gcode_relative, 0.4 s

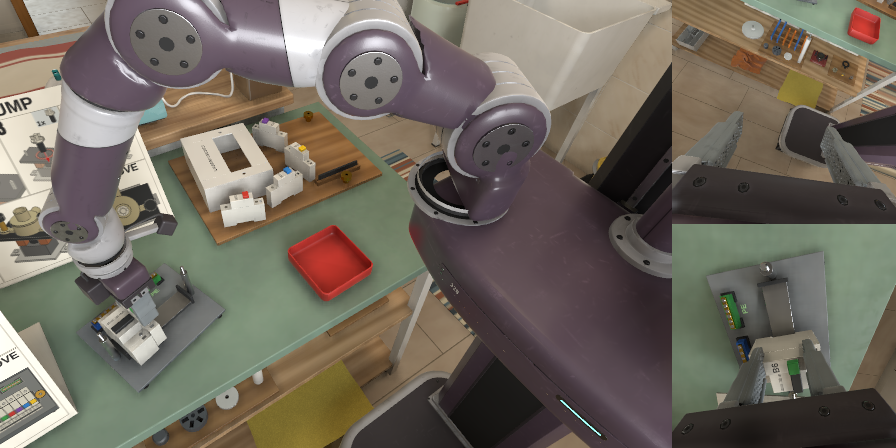R 463 -412 885, -1 0 -100, -32 95 0, 44. L 315 208 1030, 9 -63 -77, -98 -20 6, 94. Base. Camera 430 30 1489, -41 -52 -75, -82 57 5

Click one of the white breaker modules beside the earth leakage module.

T1 G91 G1 X-0.2 Y0.0 Z-8.8 A0.0 B0.0 C0.0 S34.3
T2 G91 G1 X-0.3 Y0.3 Z0.0
